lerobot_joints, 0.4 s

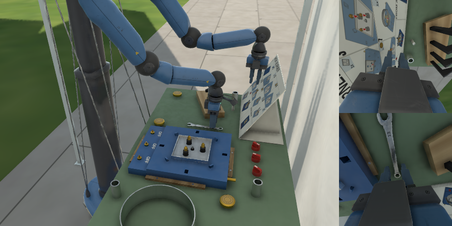R joints -39 26 51 0 -77 -149, 465 93 35, 0 0 -100, -13 99 0, 32. L joints 10 29 73 0 -102 -100, 600 305 184, 0 0 -100, -100 1 0, 21. Torso joints 831. Base. Camera 736 -1004 768, -35 78 -52, 91 40 -1
{"right_j1.pos": -38.7, "right_j2.pos": 26.2, "right_j3.pos": 50.6, "right_j4.pos": 0.0, "right_j5.pos": -76.9, "right_j6.pos": -148.7, "right_grip.pos": 34, "left_j1.pos": 9.8, "left_j2.pos": 29.3, "left_j3.pos": 72.7, "left_j4.pos": 0.2, "left_j5.pos": -102.1, "left_j6.pos": -100.1, "left_grip.pos": 22, "t1.pos": 831.3, "forward.pos": 0.0, "left.pos": 0.0, "turn_left.pos": 0.0}

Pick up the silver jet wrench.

{"right_j1.pos": -38.7, "right_j2.pos": 28.6, "right_j3.pos": 42.8, "right_j4.pos": 0.0, "right_j5.pos": -71.4, "right_j6.pos": -148.2, "right_grip.pos": 34, "left_j1.pos": 9.8, "left_j2.pos": 29.3, "left_j3.pos": 72.8, "left_j4.pos": 0.2, "left_j5.pos": -102.1, "left_j6.pos": -100.2, "left_grip.pos": 22, "t1.pos": 831.3, "forward.pos": 0.2, "left.pos": 0.2, "turn_left.pos": 0.0}
